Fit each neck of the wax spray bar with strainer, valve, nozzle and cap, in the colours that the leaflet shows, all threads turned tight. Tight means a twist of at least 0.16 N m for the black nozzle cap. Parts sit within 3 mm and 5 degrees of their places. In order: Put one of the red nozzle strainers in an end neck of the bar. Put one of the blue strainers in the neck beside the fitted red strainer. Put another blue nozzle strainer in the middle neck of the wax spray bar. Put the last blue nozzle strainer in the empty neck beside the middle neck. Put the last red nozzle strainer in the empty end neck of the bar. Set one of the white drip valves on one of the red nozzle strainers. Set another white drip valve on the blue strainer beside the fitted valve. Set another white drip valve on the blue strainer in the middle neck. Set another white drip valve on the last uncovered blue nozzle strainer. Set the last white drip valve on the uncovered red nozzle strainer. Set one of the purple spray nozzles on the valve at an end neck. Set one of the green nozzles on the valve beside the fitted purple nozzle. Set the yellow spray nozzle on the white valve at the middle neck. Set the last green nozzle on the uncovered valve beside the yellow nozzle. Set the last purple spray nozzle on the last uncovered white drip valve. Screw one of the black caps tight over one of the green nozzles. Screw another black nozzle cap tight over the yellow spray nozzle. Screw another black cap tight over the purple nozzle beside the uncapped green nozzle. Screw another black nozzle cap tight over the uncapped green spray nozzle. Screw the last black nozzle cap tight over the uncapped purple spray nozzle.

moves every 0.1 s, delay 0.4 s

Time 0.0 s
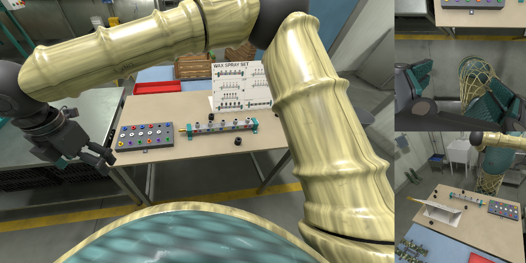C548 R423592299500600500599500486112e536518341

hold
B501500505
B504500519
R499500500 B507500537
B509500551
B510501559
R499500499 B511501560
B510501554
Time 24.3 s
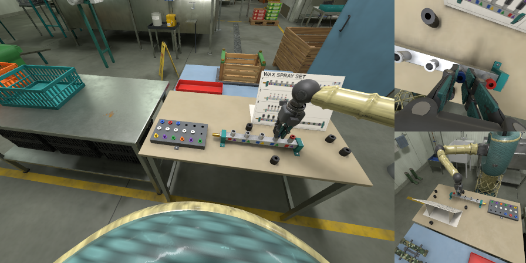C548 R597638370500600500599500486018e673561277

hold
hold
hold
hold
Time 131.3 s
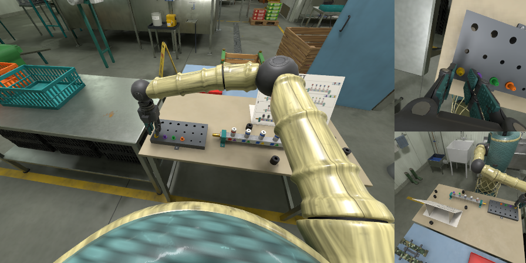C548 R441643378500600500599500486028e557557355

R500518500
R500515500
R500508499
hold
hold
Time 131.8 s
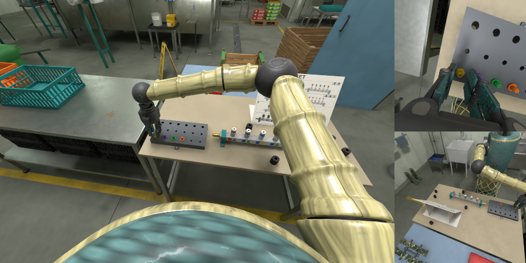C548 R441648378500600500599500486028e556560355

R500500500500500500472
hold
hold
hold
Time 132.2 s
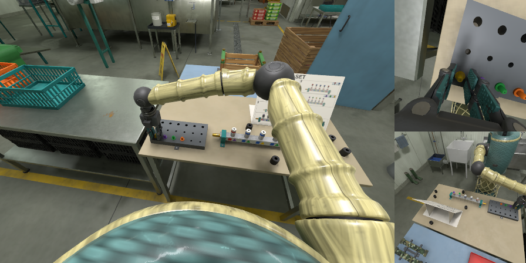C548 R441651378500600500599500486028e556561355

hold
hold
hold
hold
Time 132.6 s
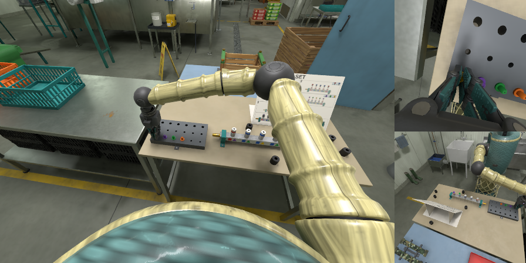C548 R441651378500600500599500486006e556561355

R500493500
R502485500
R514475499
R528470498
R541473498
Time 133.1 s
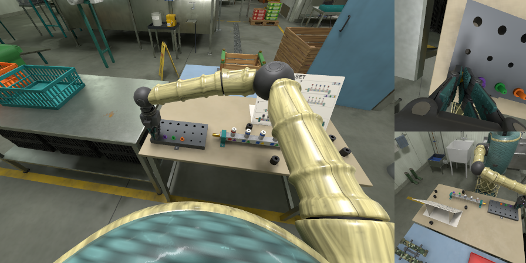C548 R441651378500600500599500486006e556560355

R548480498
R551486497
R551489497e549494488
R552491497e549495486
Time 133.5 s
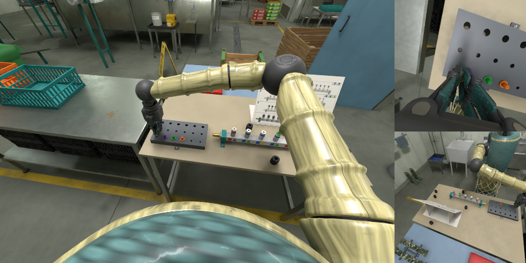C548 R449640378499600501599501486006e568553353

R553492497e548495484
R552493497e547496482
R552494497e546497480
R552494497e546497478
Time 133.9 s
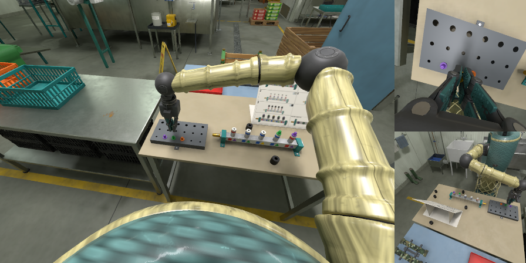C548 R472633377499600501599501486006e590549348

R553495498e545498476
R553496498e542500475
R552497497
R552497497
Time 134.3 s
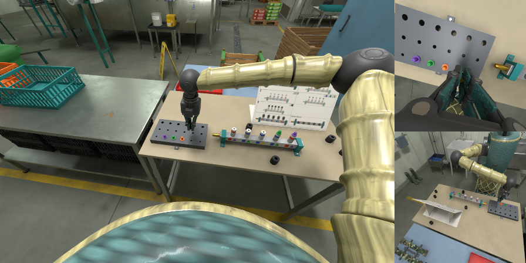C548 R495630376499600500599501486006e612547339

R552497497
R552497497
R551498497e536506468
R552499497
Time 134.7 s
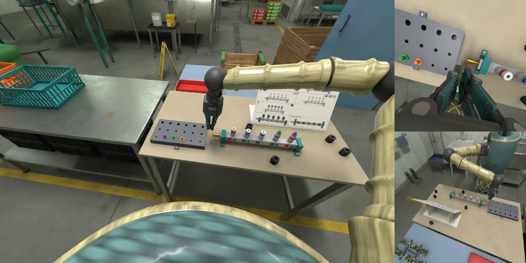C548 R519629375499600500599501486006e631547327

R552500497
R551500498
R551500498
R549502498
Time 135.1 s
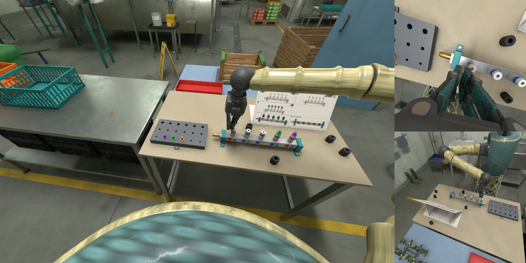C548 R542627374499600500599501486006e648549312

R545503497e523511469
R534504498e516511478
R522505499e510504485
R510503500e504500493
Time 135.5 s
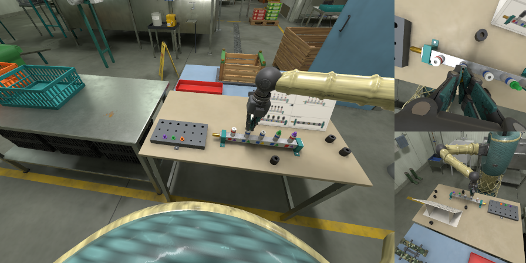C548 R565628373499600500599501486006e661551297

Re501502499
hold
R499500500
hold
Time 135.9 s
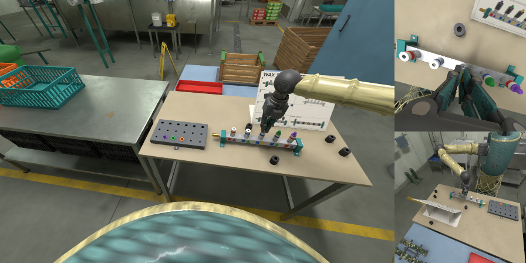C548 R579630373500600500599500486006e665554289

hold
hold
hold
R499500500
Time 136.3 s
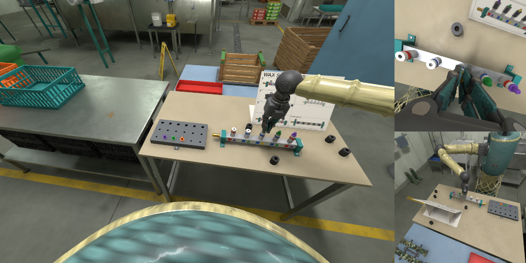C548 R579630373500600500599500486006e666555290

R498500500
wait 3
R500501500
R500503500
R500504500
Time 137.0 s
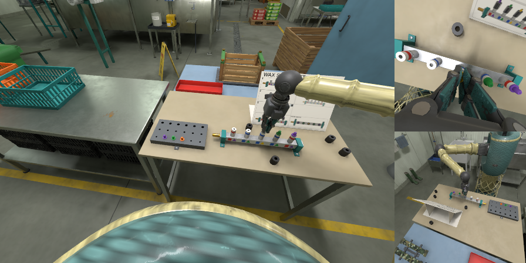C548 R579630373500600500599500486006e665555290

R500504500
R499504499
R499504499
R500504500
R500504500
